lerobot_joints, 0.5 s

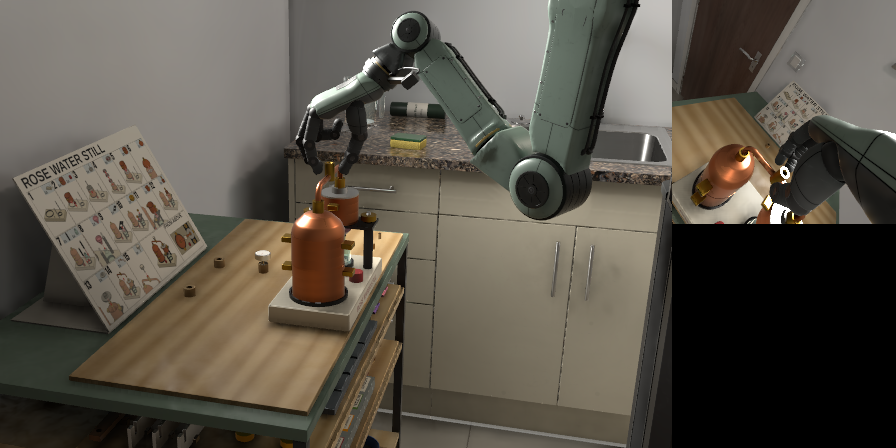R joints 31 0 131 28 -98 -34, 487 -117 1125, 9 -1 -100, 96 26 8, 26, tips 19 33 148, 31 79 150, 8 79 149, -13 49 76. Torso joints 838. Base. Camera 137 1228 1504, 23 -91 -33, -97 -25 1
{"j1.pos": 31.4, "j2.pos": 0.3, "j3.pos": 131.5, "j4.pos": 28.3, "j5.pos": -98.1, "j6.pos": -34.4, "grip.pos": 23, "thumb_x.pos": 19.5, "thumb_y.pos": 33.4, "thumb_z.pos": 148.1, "index_x.pos": 30.7, "index_y.pos": 78.9, "index_z.pos": 150.0, "middle_x.pos": 8.4, "middle_y.pos": 78.9, "middle_z.pos": 149.5, "ring_x.pos": -13.4, "ring_y.pos": 49.0, "ring_z.pos": 76.3, "t1.pos": 837.6, "forward.pos": 0.0, "left.pos": 0.0, "turn_left.pos": 0.0}

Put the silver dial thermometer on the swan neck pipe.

{"j1.pos": 31.4, "j2.pos": 1.7, "j3.pos": 132.9, "j4.pos": 28.5, "j5.pos": -100.6, "j6.pos": -33.0, "grip.pos": 24, "thumb_x.pos": 19.6, "thumb_y.pos": 31.6, "thumb_z.pos": 149.2, "index_x.pos": 30.6, "index_y.pos": 81.3, "index_z.pos": 150.2, "middle_x.pos": 8.4, "middle_y.pos": 81.1, "middle_z.pos": 150.5, "ring_x.pos": -13.5, "ring_y.pos": 48.8, "ring_z.pos": 78.7, "t1.pos": 837.6, "forward.pos": 0.0, "left.pos": 0.0, "turn_left.pos": 0.0}
